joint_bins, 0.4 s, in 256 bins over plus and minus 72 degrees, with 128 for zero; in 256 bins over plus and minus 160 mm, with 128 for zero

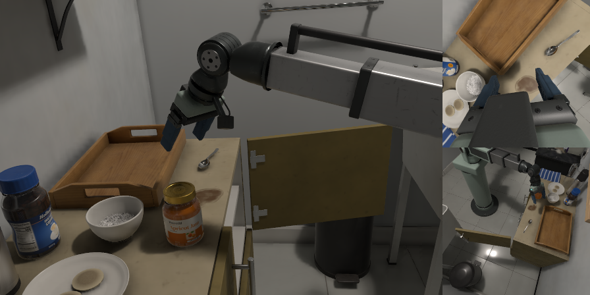R joints 20 101 126 126 -5 -68 18, 846 -313 955, 47 -26 -84, -60 -80 -8, 80. Camera 641 458 1277, 15 -90 -41, -99 -12 -8

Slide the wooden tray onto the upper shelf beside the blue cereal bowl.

135 127 184 184 130 95 173 120
